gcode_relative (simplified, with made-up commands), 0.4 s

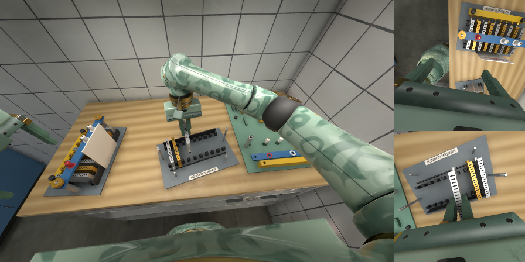R 449 5 130, -17 -2 -98, -13 99 0, 11. L 301 344 248, 1 0 -100, 98 -18 1, 110. Base. Camera 152 -7 517, 61 -6 -79, -10 -100 0

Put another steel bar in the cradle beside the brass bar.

T1 G91 G1 X-14.6 Y18.2 Z-26.1 A-0.2 B0.1 C4.6 S0.1
